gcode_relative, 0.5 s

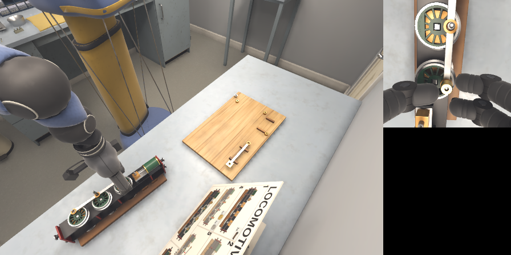R 513 -685 97, 0 2 -100, -90 44 1, 14, tips 0 -21 159, 15 18 161, -15 14 158. Camera 819 -808 633, -27 55 -79, 92 39 -3

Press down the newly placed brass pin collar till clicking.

G91 G1 X0.2 Y0.9 Z7.5 A-0.2 B0.0 C0.0 S15.3
M100 (thumb) 0.0 0.9 0.1
M100 (middle) 0.0 0.9 0.6
